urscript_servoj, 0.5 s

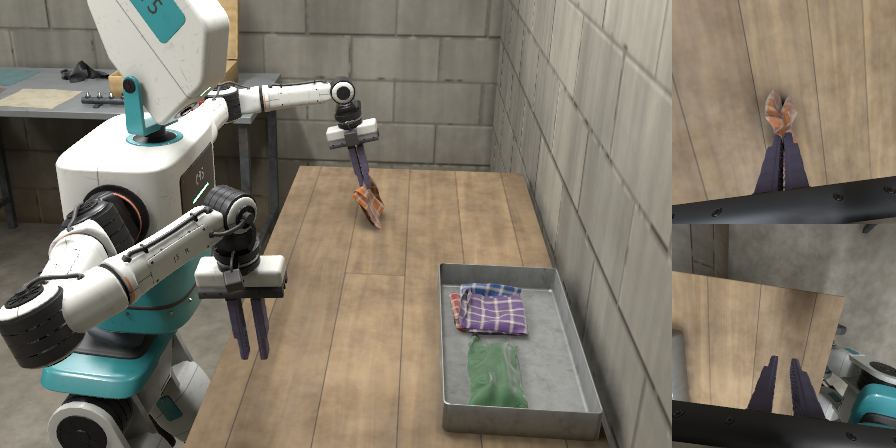R joints 113 82 -93 136 108 -93 -36, 306 -279 172, 7 14 -99, -100 -3 -7, 20. L joints 113 94 -107 82 90 -81 -101, 397 636 104, 24 1 -97, 97 2 24, 4. Torso joints 334. Base. Camera 571 -1337 876, -12 91 -41, 99 13 0
servoj([1.9715, 1.4363, -1.6146, 2.3743, 1.8911, -1.6208, -0.6313]) # right
rq_move(216) # right
servoj([1.9669, 1.6479, -1.8751, 1.4314, 1.5740, -1.4207, -1.7647]) # left
rq_move(248) # left
set_torso([0.334])
set_base([0.000, 0.000, 0.0000])

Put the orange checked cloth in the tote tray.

servoj([1.9795, 1.6510, -1.8462, 1.4434, 1.5725, -1.4260, -1.7562]) # left
rq_move(255) # left
